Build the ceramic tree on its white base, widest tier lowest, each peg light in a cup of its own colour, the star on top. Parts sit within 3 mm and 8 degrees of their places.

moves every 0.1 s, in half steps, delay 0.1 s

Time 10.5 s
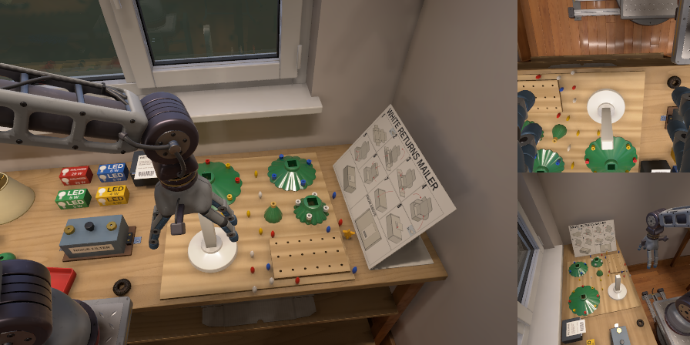C547 R465638342500600500401500490126t518426647i518574647m482574647r482426647e387537306

hold
R500496500
R501488498e501488496
R500474497e504474493
R500462497e506462487
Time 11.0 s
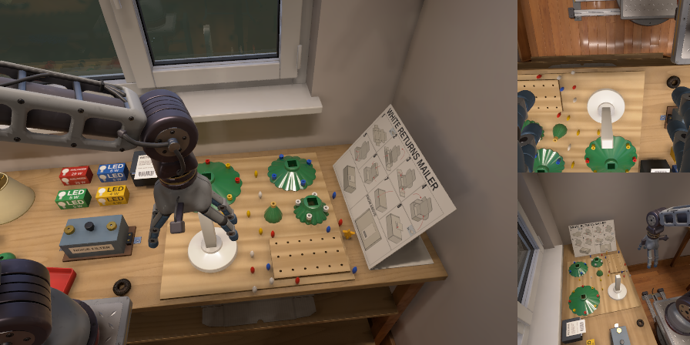C547 R466635342500600500401500490126t518426647i518574647m482574647r482426647e387534305

R500454497e504458485
R501446498e504456483
R501450498e507456482
R501458498e508456484
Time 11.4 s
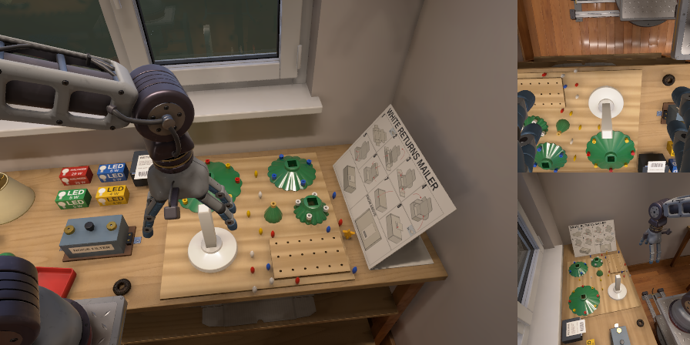C547 R466624342500600500401500490126t518426647i518574647m482574647r482426647e388525301

R501460498e510458482
R498458499e508458481
R498456499e508458481
R500460500e512458482
